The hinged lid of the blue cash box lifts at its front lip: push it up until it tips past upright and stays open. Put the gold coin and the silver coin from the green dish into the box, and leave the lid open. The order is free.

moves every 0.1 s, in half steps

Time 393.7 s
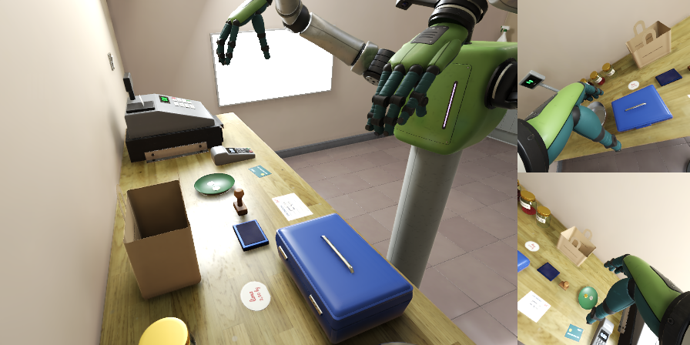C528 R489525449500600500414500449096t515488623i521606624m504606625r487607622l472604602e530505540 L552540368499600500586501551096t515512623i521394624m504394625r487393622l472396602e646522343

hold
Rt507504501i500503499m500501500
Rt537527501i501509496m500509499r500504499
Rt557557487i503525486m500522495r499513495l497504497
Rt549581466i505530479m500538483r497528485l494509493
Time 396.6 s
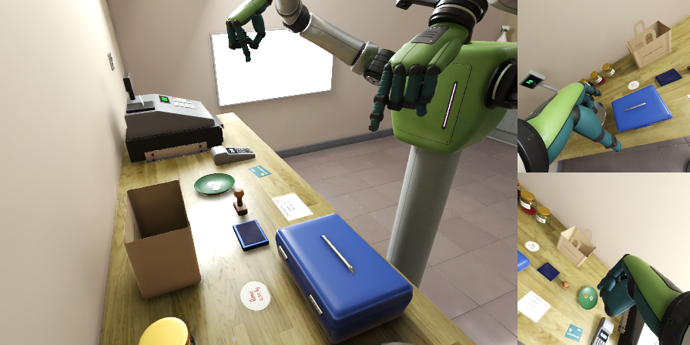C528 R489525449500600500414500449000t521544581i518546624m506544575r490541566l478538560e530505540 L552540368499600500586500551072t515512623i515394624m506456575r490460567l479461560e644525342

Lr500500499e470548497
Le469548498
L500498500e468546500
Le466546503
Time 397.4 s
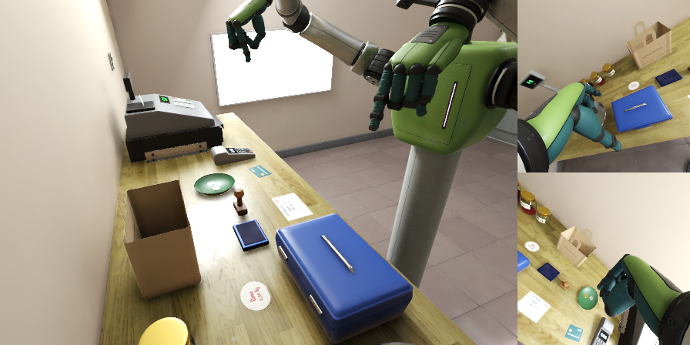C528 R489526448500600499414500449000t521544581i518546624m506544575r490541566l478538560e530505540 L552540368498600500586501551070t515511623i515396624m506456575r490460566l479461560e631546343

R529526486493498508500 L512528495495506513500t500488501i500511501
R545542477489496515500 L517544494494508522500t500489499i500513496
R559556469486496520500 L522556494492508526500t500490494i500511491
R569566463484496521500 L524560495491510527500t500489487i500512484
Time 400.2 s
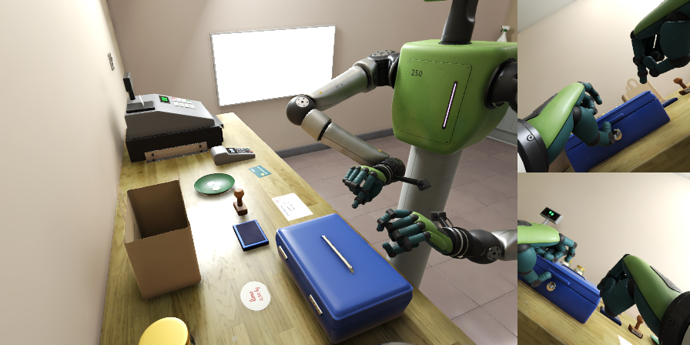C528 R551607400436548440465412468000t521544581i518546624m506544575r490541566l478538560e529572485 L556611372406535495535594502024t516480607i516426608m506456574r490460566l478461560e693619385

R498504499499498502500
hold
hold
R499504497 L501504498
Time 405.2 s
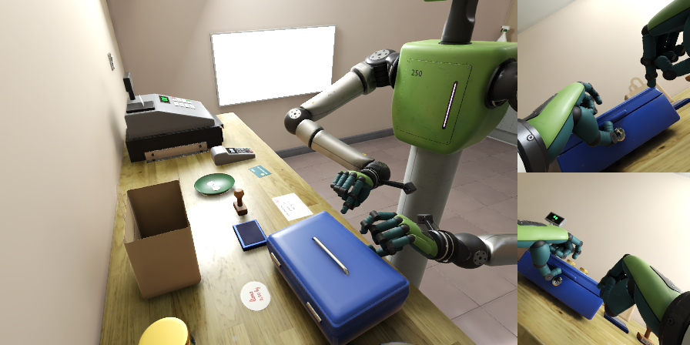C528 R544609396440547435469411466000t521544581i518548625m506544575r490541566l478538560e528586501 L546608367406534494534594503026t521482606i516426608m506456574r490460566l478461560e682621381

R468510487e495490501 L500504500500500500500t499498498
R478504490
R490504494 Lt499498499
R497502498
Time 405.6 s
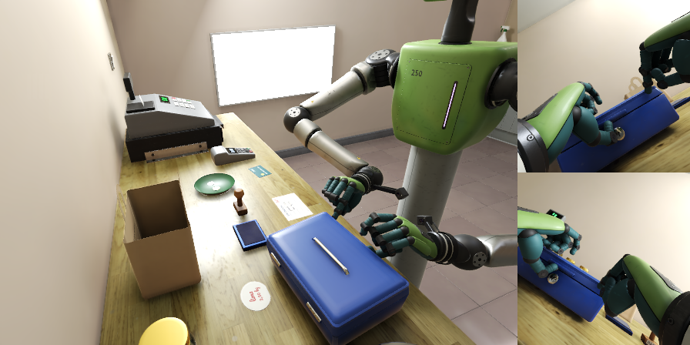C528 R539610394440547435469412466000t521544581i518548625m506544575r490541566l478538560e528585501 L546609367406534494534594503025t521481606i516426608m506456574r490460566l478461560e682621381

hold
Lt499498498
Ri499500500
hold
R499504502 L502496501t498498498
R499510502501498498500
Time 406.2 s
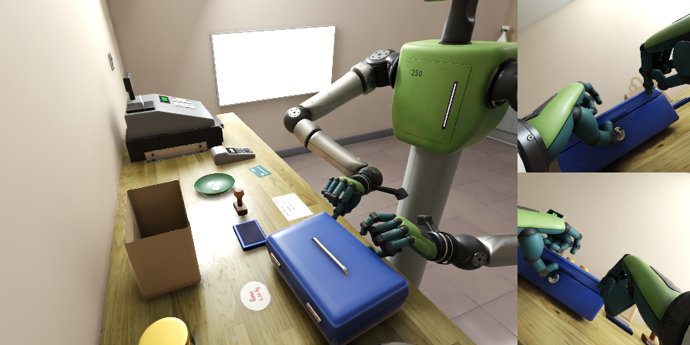C528 R539611394440547435468412466000t521544581i517548625m506544575r490541566l478538560e528585501 L546608368406534494534594502025t520481606i516426608m506456574r490460566l478461560e682621381

R497516501 L502496501
R497520501500500500500
R498522499 L502494501
R500522500
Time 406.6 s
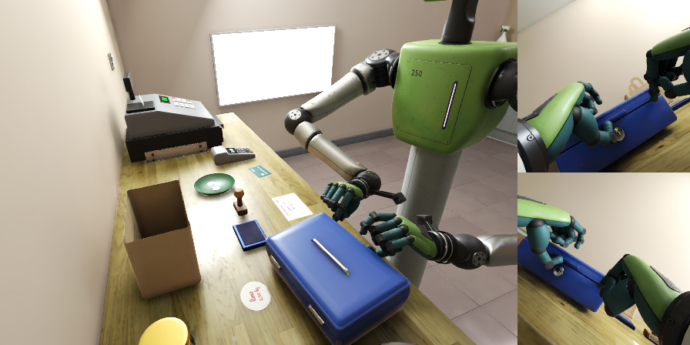C528 R538615394441547434468412465000t521545581i517549625m506544575r490541566l478538560e528587502 L546608368406534494534594503025t519481606i516426608m506456574r490460566l478461560e682621381

R500522500 L500494500
R500524500e505506496 L498490499t500498497
R500520500i501495498 L497488498
R504514500i501494498 L498488499t500496496
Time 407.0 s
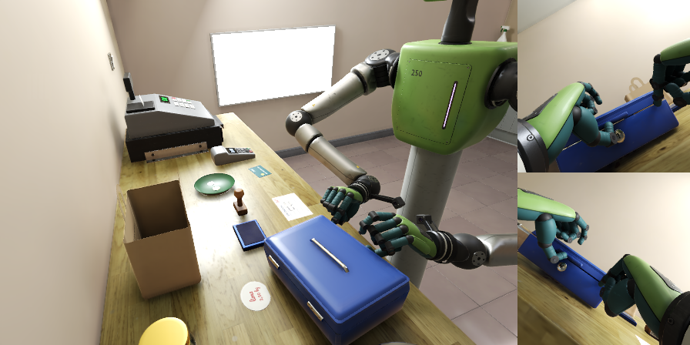C528 R539618394441546434469411466000t521545581i516556627m506544575r490541566l478538560e529588501 L545607367406534494534594502027t520483607i516426608m506456574r490460566l478461560e682621381

R513500505i501490497 L498492499
R523486508i502486496 L498490499t499495495
R533464514i501491497
R538444517i500501500e492484498 Lt498501501
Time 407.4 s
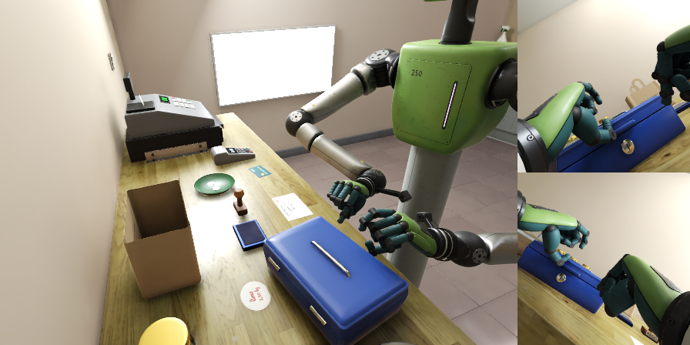C528 R544613397441547434468412465000t521544581i518545624m506544575r490541566l478538560e529589502 L545605367406534494534594502020t520476604i516426608m506456574r490460566l478461560e681620380

R540434518i500501501e490478494 Lt498504502
R537438516e492482493 Lt497504502
R522460510i500502501e496490495 L500502500
hold
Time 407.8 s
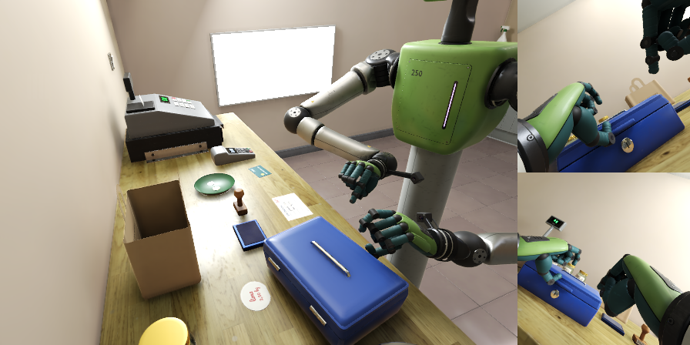C528 R550602399441547435468412465000t521545581i518547624m506544575r490541566l478538560e528585500 L545606367406534494534594502025t517481606i516426608m506456574r490460566l478461560e681620380

Lt500500501
hold
R499500497 L502500501
R494500487500494500500 L509500512
R485500473500486500500 L518502522
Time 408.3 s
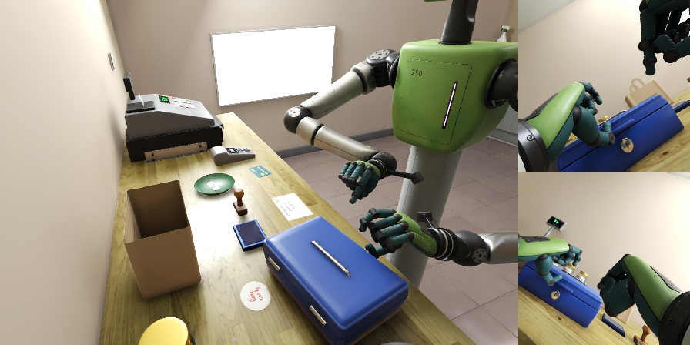C528 R550603398442547433469412465000t521545581i518548625m506544575r490541566l478538560e527584500 L545606368406534494534594502025t517481607i516426608m506456574r490460566l478461560e682621381

R478508462500478500500 L524512530500502500500
R477518459500474500500e486474508 L526524531
R484528472500476500500e490482510 L517532523
R493530492500482500500e495494513 L507532508
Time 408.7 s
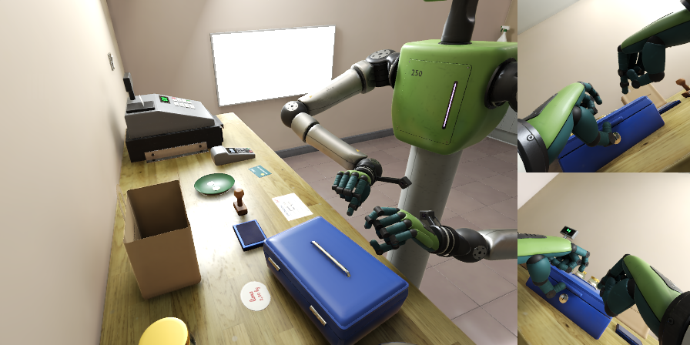C528 R546606390454547425475412460000t521545581i518548625m506544575r490541566l478538560e525580502 L550610374406534494534594502025t517481607i516426608m506456574r490460566l478461560e687622386

R497522501500490500500 L500522500
hold
hold
hold
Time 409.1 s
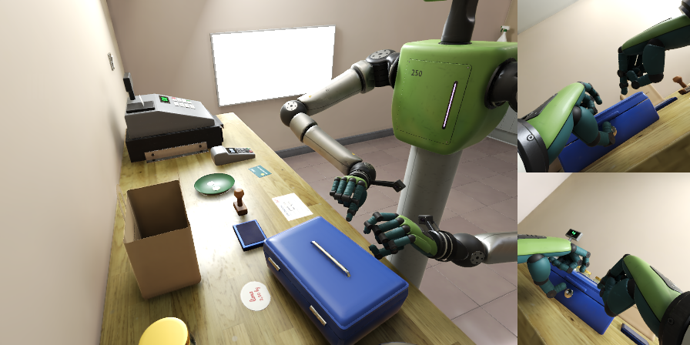C528 R546609390457547423477412459000t521545581i518548625m506544575r490541566l478538560e525580504 L550613374406534494534594502025t517481607i516426608m506456574r490460566l478461560e687622386

R501512498 L485508489
R499522495500502500500 L472516480
R495518493 L469514478500502500500
R491508492 L475506483
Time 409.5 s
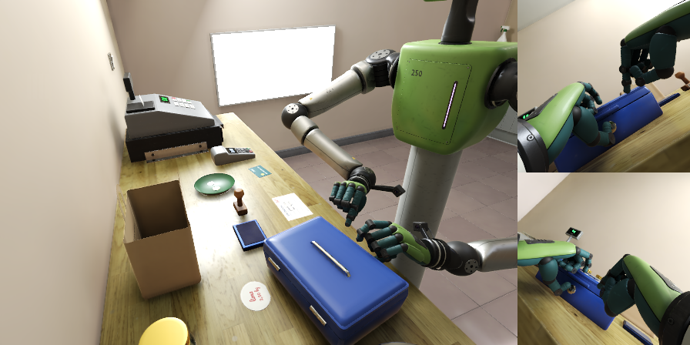C528 R545612389456547423477412459000t521545581i518548625m506544575r490541566l478538560e526582503 L545615370406534495534594502025t517481607i516426608m506456574r490460566l478461560e682622383

R488504493 L481498489
R486504492 L488492493
R484504491 L494488494
R484504491e499492495 L493482496
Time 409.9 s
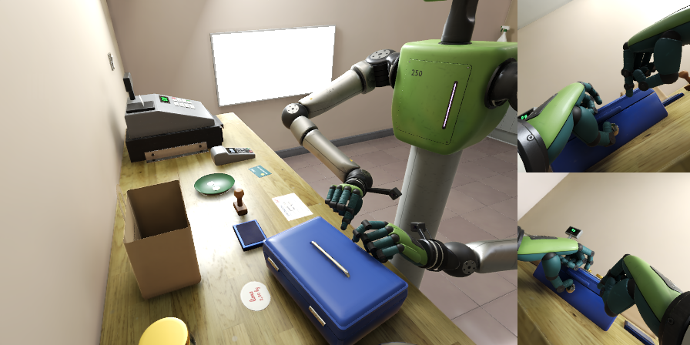C528 R542613388456547423477412459000t521545581i518548625m506544575r490541566l478538560e526582503 L543614369406534495534594502025t517481607i516426608m506456574r490460566l478461560e680621381

R484504491 L493480496
R486502492 L495480497t499499499
R488502493 L495482497
R491502495 L497482498
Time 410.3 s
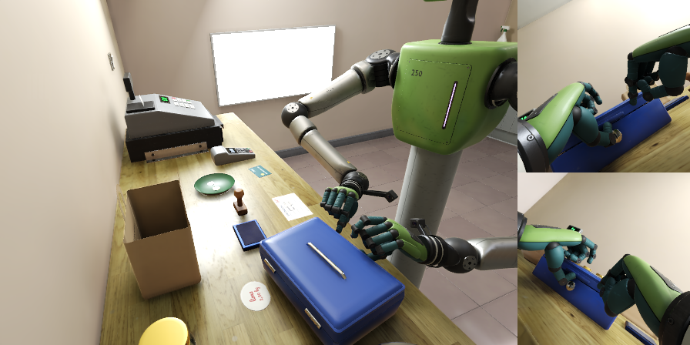C528 R539614386456547423477412459000t521545581i518548625m506544575r490541566l478538560e526581502 L541610368406534495534594502026t517482607i516426608m506456574r490460566l478461560e679621380

L498488499
R500500500
Lt498497498
hold
R500500500
R498502499 Lt499497498
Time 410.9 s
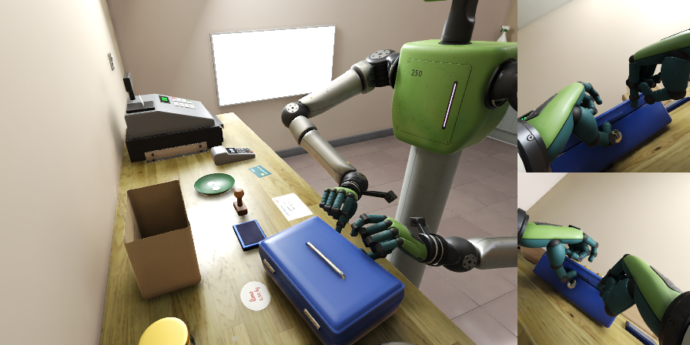C528 R539614386456547423477412459000t521545581i518548625m506544575r490541566l478538560e526581502 L541609368406534495534594502026t517482607i516426608m506456574r490460566l478461560e678621379

R497504498 Lt499496498
R497504498
R497506498 Lt499496497
R497508498 L500496500
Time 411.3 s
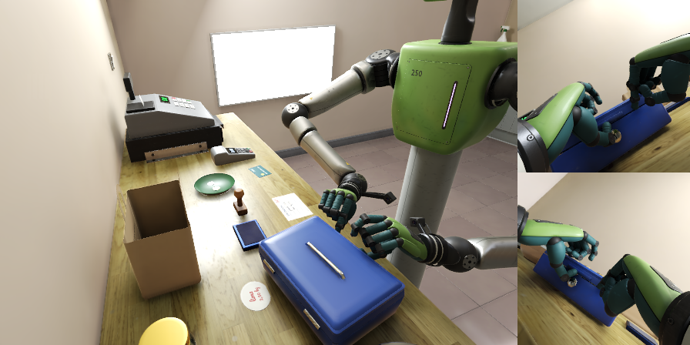C528 R538615385457547423477412459000t521545581i518548625m506544575r490541566l478538560e526582502 L541610368406534495534594502025t516481607i516426608m506456574r490460566l478461560e678621379

R497508498i499500500 L500496500t500497497
R497508498 L500496500
R498508499 Lt501497498
R498508499
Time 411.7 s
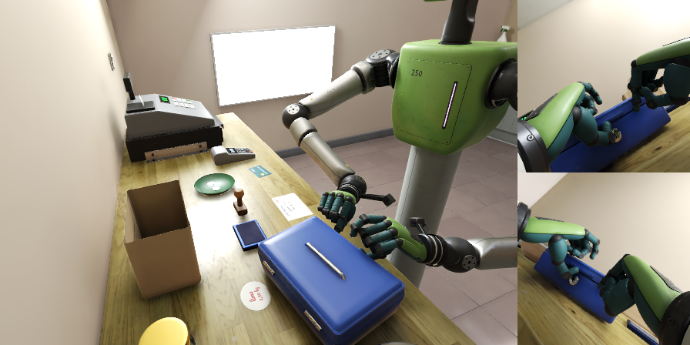C528 R538616385456547423477412459000t521545581i517549625m506544575r490541566l478538560e526583502 L541610368406534495534594502024t517480606i516426608m506456574r490460566l478461560e678621379

R498510499 L500496500t501498497
R498510499
R498510499
R501508498i500497499
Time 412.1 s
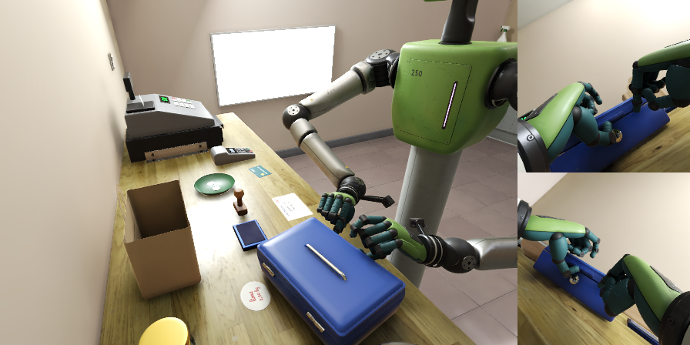C528 R537617385456547423477412459000t521545581i517551625m506544575r490541566l478538560e527583502 L541610368406534495534594502025t518481607i516426608m506456574r490460566l478461560e678621379

Ri501495499 Lt501497496
Ri501494498
hold
Lt501497496
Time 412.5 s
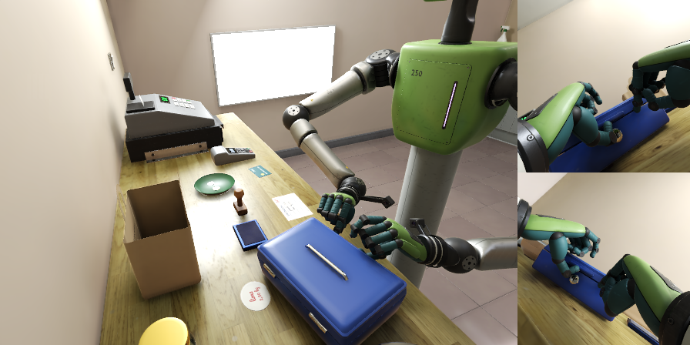C528 R537617385456547423477411460000t521545581i517550625m506544575r490541566l478538560e527583501 L541610368406534495534594502025t519481606i516426608m506456574r490460566l478461560e678621379

Ri501494498
R501508498i501493498
L500492500
R503512499 L500490500
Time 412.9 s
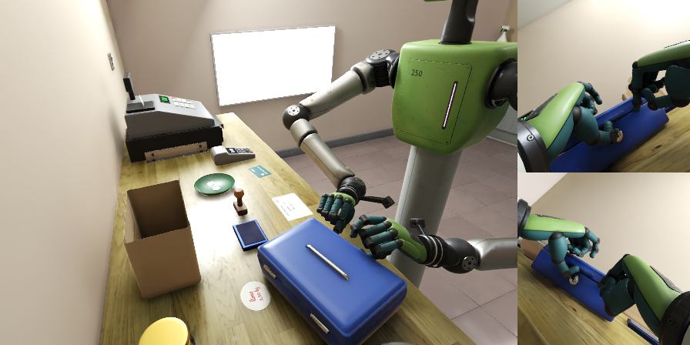C528 R537617385456546423477411460000t521545581i517551625m506544575r490541566l478538560e527583501 L541610368406534495534594502025t520481606i516426608m506456574r490460566l478461560e678621379

Ri501492497
R500512500i502490497 L499490502
R500512500 L499488502
hold
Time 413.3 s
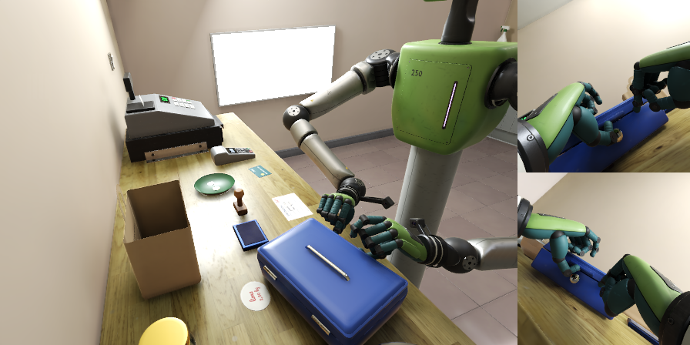C528 R537618385456546423477411460000t521545581i517553626m506544575r490541566l478538560e527584501 L541610368406534495534594501025t520481606i516426608m506456574r490460566l478461560e678621379

Ri502488496 Lt500497496
Ri501494498
Ri499500500
R502498501i499502501 Lt500502499
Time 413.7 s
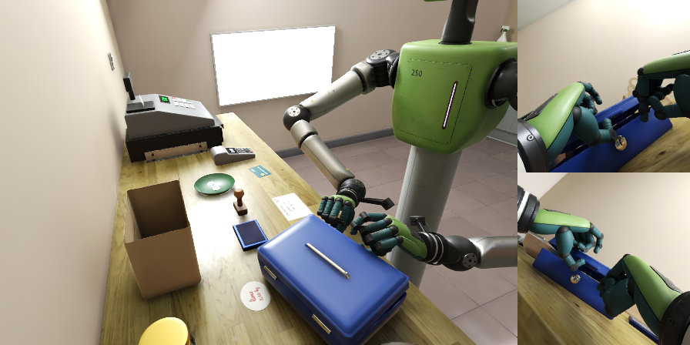C528 R537619385456547423477412459000t521544581i518544623m506544575r490541566l478538560e527584501 L541608368406534495534594502021t521477604i516426608m506456574r490460566l478461560e678621379

R507494508i499502501e497492501 L500504500499498497500t499503500
R513490517i500502501 L500502500
R517476531i500502501 L500496500t499503500
R519464543 L500492500t499503500
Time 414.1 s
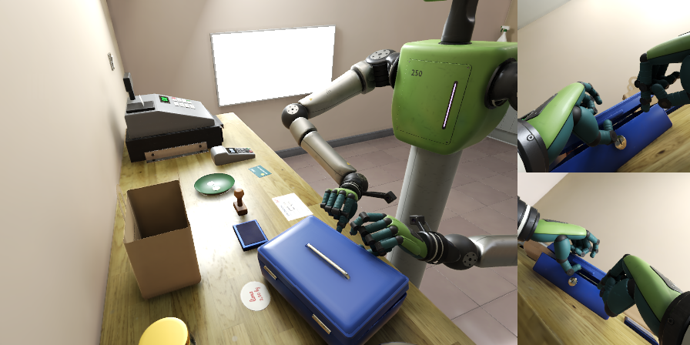C528 R540615390456547423477412459000t521544581i518547624m506544575r490541566l478538560e526583504 L541608368406535494535594502024t520480605i516426608m506456574r490460566l478461560e678621379

R512454555e480472546 L498492499
R506450561499498502500e478466554 L498492499
R499456559e483468555 L500492500
R496466548500500500500e487476548 L500494500
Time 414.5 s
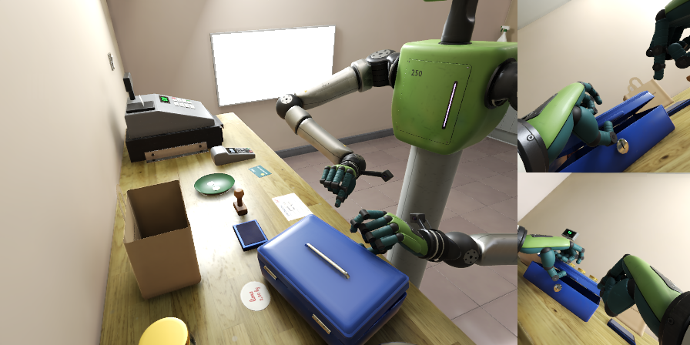C528 R541606402457547423477412459000t521545581i518548625m506544575r490541566l478538560e522577515 L541606368406535494535594502025t520481606i516426608m506456574r490460566l478461560e678621379

R496480528e493486528
hold
hold
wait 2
Rt500500507i499509502
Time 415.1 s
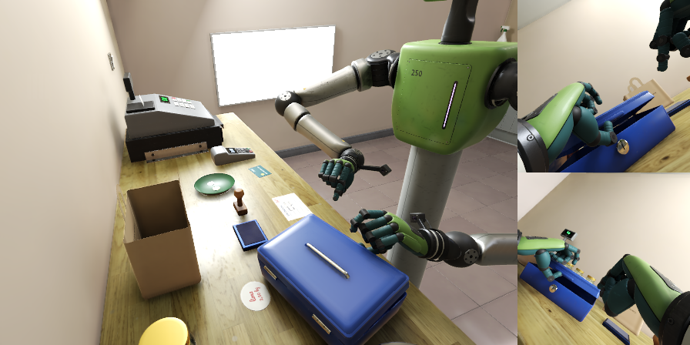C528 R541604405457547423477412459000t521545581i518548625m506544575r490541566l478538560e521575518 L541606368406535494535594502025t520481606i516426608m506456574r490460566l478461560e677621379

Rt498491529i497528505 Lt499500500
Rt496467542i498543502
Rt495449532i499544497
Rt497456513i500531495l501501500
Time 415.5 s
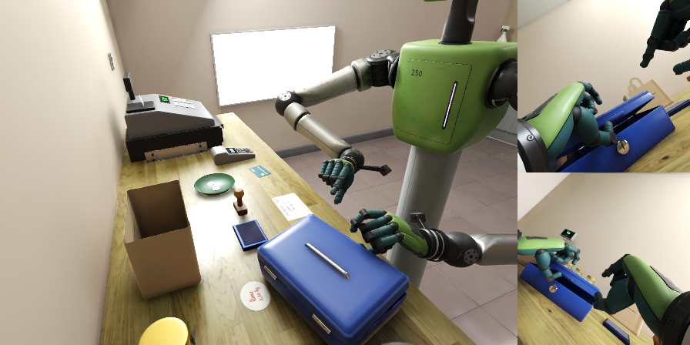C528 R541604404457547423477412459036t517515623i515587628m506544575r490541566l478538560e521575518 L541606368406535494535594502026t520482606i516426608m506456574r490460566l478461560e678621379

Rt498474500
Rt499489498 Lt499499499
hold
hold
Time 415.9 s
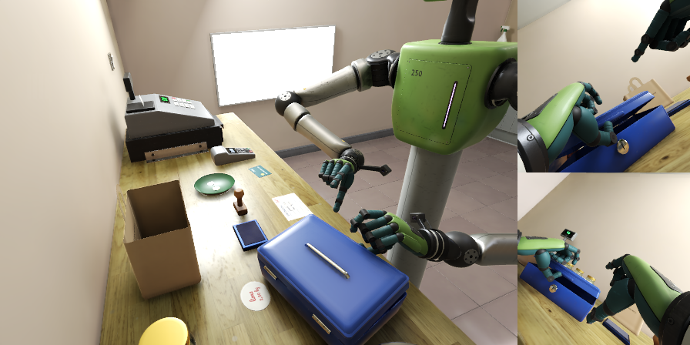C528 R541604404457547423477412459071t515488623i515605624m506544575r490541566l479539560e521575518 L541606368406535494535594502025t520481606i516426608m506456574r490460566l478461560e678621379

R492492509504500498500t500506501i500498500 L495486497500500496500
R483480522507502495500t500512501i500493501 L490472494502500492500
R466466540512504491500t500514500i500489501e487452550 L486456492500500491500
R449458554517506487500t500512496i500491500e487432571 L483446490500500491500t500499499
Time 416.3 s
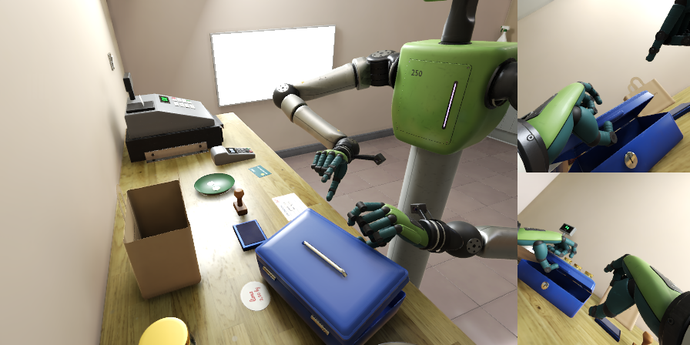C528 R535599411458554427472416454052t515502624i515593627m506544575r490541566l479539560e519569524 L538600366408540495540592502025t520481606i516426608m506456574r490460566l478461560e676619375

R435456562518506485500t500512489i500494498e494424587 L477436484501500489500
R427462564521506484500t501512484i500492490e502424593 L469430478500500488500
R419472565522506482500t501509487i501489483e512428592 L460428473501500487500
R414484562522506482500t501510492i501490484e519436584 L453432469501500487500t499500500
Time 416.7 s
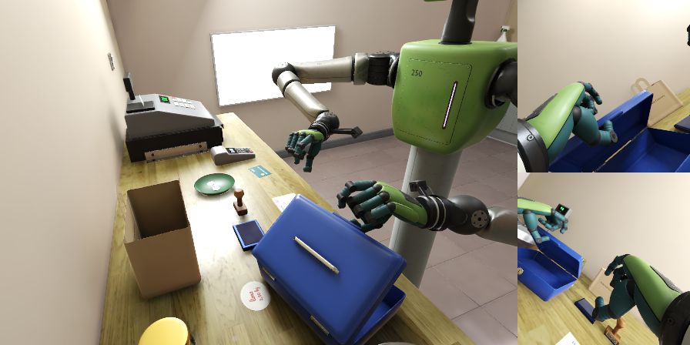C528 R519592425462569439459428444030t516516608i516579612m506544575r490541566l479539560e519553544 L531585362412548495548588503024t520480605i516426608m506456574r490460566l478461560e668610364

R409494559522508485500t501509497i501491491e522444570 L444436461501500487500
R407502553522508485500t500504499i501491498e521452556 L438444455501500487500
R405508554522508482500t500502500i501495500e519454543 L434452451501498487500
R406510552522508482500i500497500e517452531 L434464451501498487500
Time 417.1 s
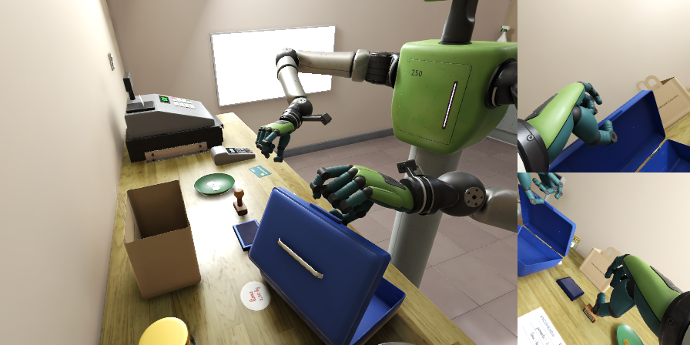C528 R499594438468582453448443436019t517523606i517571608m506544575r490541566l479539560e524542557 L518574352418557495557582504024t520480605i516426608m506456574r490460566l478461560e654595351

R407510550523508483500i500499500e513448517 L436474454500500488500
R404510551523506483500t500501500e510444506 L441482457499500490500t499501501e452416468
R406514552522506482500i500497499m500500499r500500499l500500499e506454497 L451490465500500491500t499501501e462418474
R411522551522508482500i500499500e501466487 L460494470501500494500t498500501e467430481
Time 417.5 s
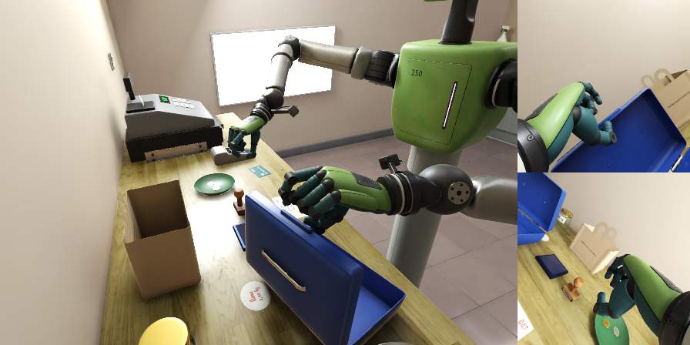C528 R479597449477592468439461431017t517524606i517569607m506544574r490541566l479539559e526532559 L506570344422563496563578504024t519480606i516426608m506456574r490460566l478461560e643577344

R418536547522508482500i500501500e494474474 L469498478500500496500t498500500e475450491
R419550546523508483500i500501500m500500501e489482464 L479498484499500497500t498500500e482466495
R429564540523508483500r500500501l500500501e483502458 L491500492
R438576536522508482500e480526459
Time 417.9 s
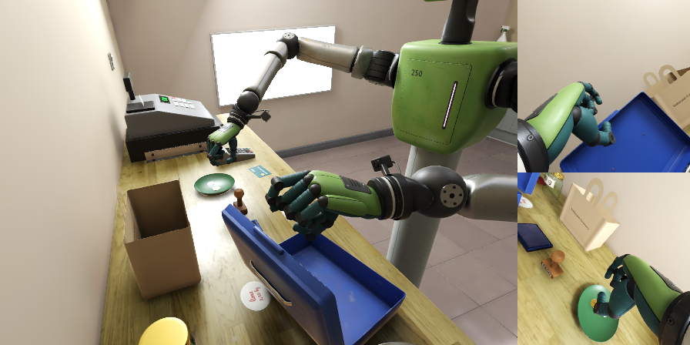C528 R462608459488598485431481430017t517524606i517569607m506543575r491541566l479539560e524529551 L502570341423564496564577504024t517480606i516426608m506456574r490460566l478461560e639569343

R451584530521506484500e478552467
R462582522518506485500e481566473
R475566516514504487500e488560481
R485540510508502493500e494540490
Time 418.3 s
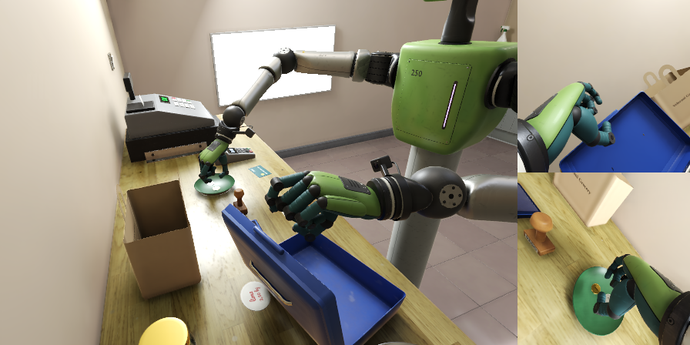C528 R455624464498600497427496431017t517524606i517569607m506544575r491541566l478539560e520541545 L502570341423564495564577504024t517480606i516426608m506456574r490460566l478461560e639569343

R493518505e498520496
Re498506499
hold
hold
hold
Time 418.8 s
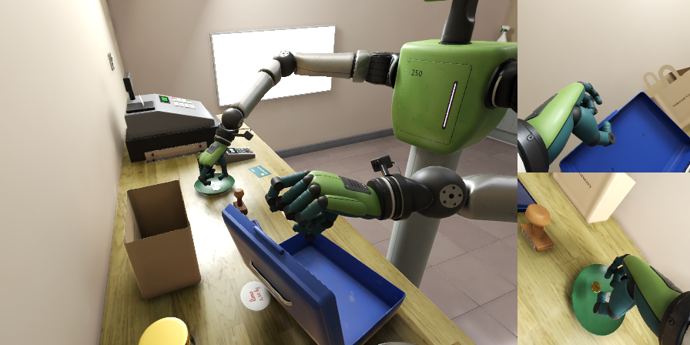C528 R455625465498600498427497432017t517524606i517569607m506544575r491541566l478539560e520543545 L502570341423564496564577504024t517480606i516426608m506456574r490460566l478461560e639569343

R501504498
R500508496
R501510494
R501510494
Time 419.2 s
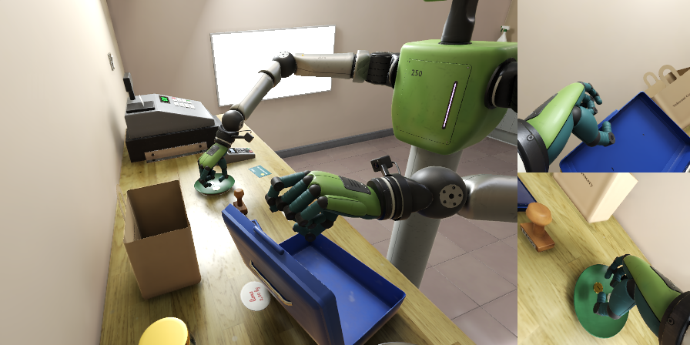C528 R455627464498600497427497432017t517524606i517569607m506544575r491541566l478539560e519544544 L502570341423564495564577504024t517480606i516426608m506456574r490460566l478461560e639569343

R500512496
R498512499
R500512500
R500510500
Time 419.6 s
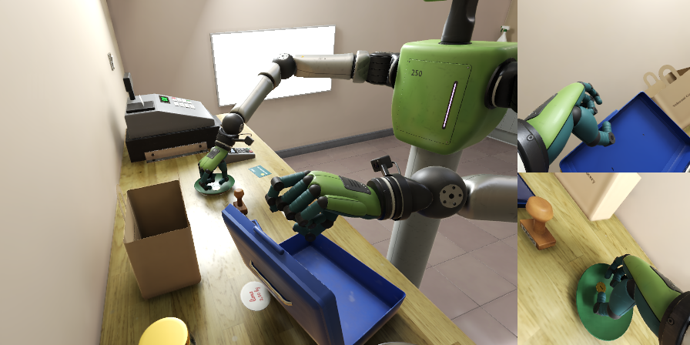C528 R455629463498600497427497432017t517524606i517569607m506544575r491541566l478539560e519545543 L502570341423564495564577504024t517480606i516426608m506456574r490460566l478461560e639569343

R500510500
R500512500
R500512500
R500512500
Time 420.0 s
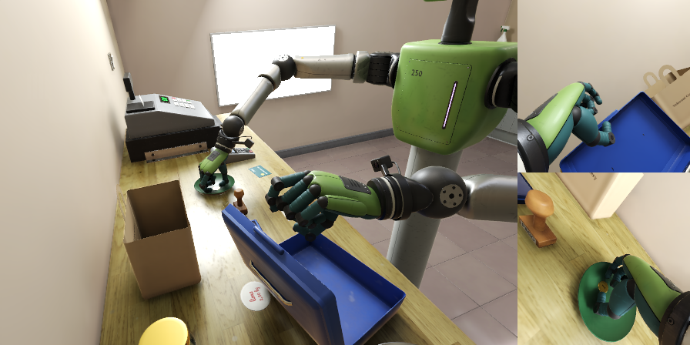C528 R455631463498600497427496432017t517524606i517569607m506544575r491541566l478539560e519546542 L502570341423564495564577504024t517480606i516426608m506456574r490460566l478461560e639569343

R500500500
hold
hold
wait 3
Rt501503500i500497500
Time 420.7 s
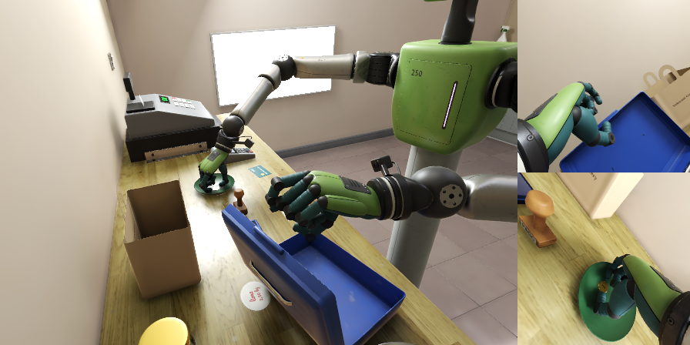C528 R455631463498600498427497432017t517524606i517569607m506544575r491541566l478539560e519546542 L502570341423564496564577504024t517480606i516426608m506456574r490460566l478461560e639569343

Rt501505500i501496500
Ri501496500
Ri500496500
Rt500502500i500496500
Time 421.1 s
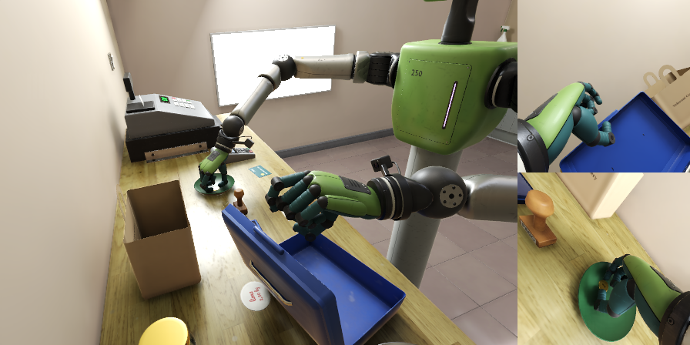C528 R455631463498600498427497432010t518529606i518564607m506543575r491541566l478539560e519546542 L502570341423564496564577504024t517480606i516426608m506456574r490460566l478461560e639569343

Ri500496500
Rt500499500i500499500m500500499r500500499l500500499
Rt500501499i501497499m500500498r500500498l500500498
R500502500t500504498i501496497m500500497r500500497l501500497
R500504500m500500497r499500497
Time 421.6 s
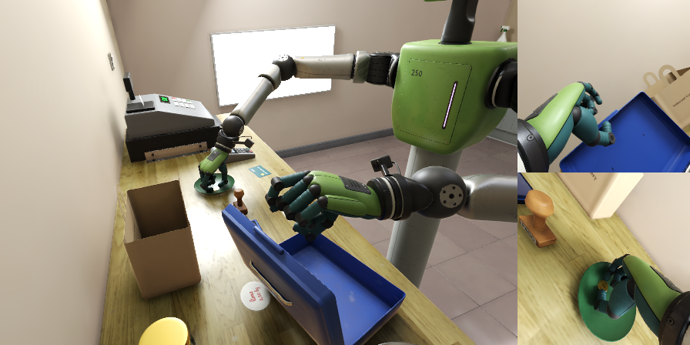C528 R455631463498600497427497432010t518529606i518564608m506544573r491541564l479539558e519546542 L502570341423564496564577504024t517480606i516426608m506456574r490460566l478461560e639569343

Rt501506498i501494498m500500497r499500497l501501497
Ri501493498m500500497r500500497
Rt500505499m500500497r500500497l500500498
Rt500505498m500500497r500500497l500500498
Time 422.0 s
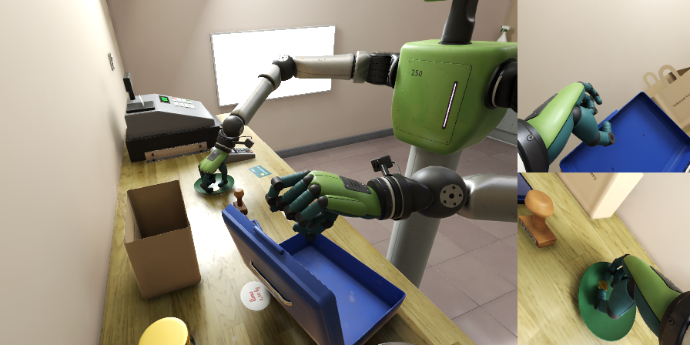C528 R455631463498600497427497432009t518529606i518564608m506544569r490540561l479540555e519547542 L502570341423564496564577504024t517480606i516426608m506456574r490460566l478461560e639569343

hold
Rm500500497r500501497l500501498
hold
R500502500m500500497l500501498 L503498499
